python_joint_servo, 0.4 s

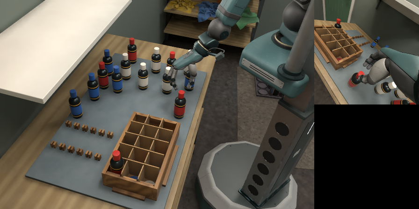R joints -70 20 138 -17 20, 192 426 971, -17 12 -98, 59 81 0, 32, tips 15 23 125, 21 70 126, 4 70 126. Torso joints 698. Base. Camera -409 1058 1690, 55 -47 -69, -62 -78 4
arm.servo_j([-1.213, 0.355, 2.404, -0.289, 0.347])
arm.gripper.move(0.032)
arm.move_thumb(0.015, 0.023, 0.125)
arm.move_index(0.021, 0.070, 0.126)
arm.move_middle(0.004, 0.070, 0.126)
torso.move(0.698)
base.move(0.000, 0.000, 0.000)

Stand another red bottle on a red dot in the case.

arm.servo_j([-1.214, 0.374, 2.399, -0.302, 0.346])
